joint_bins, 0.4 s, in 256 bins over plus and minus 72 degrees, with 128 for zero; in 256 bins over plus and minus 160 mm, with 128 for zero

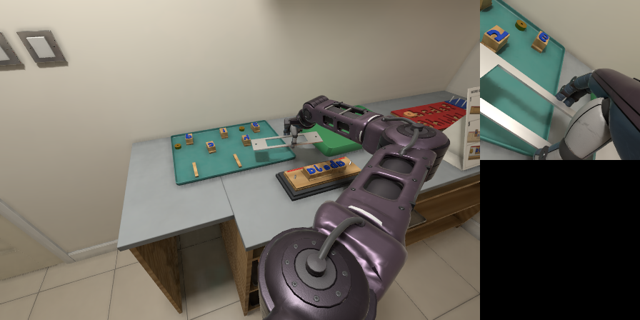R joints 84 112 -94 76 81 -43 25, 254 -709 97, 5 -1 -100, 60 -80 4, 59, tips 12 4 105, 20 75 105, 6 75 105, -8 36 47, -18 35 43. Torso joints 591. Base. Head -59 40. Camera 95 -77 522, 39 -65 -65, -86 -52 0

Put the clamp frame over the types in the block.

137 147 131 122 163 113 76 141 128 128 128 128 128 128 128 128 128 128 128 128 128 128 128 128 128 128 128 128 128
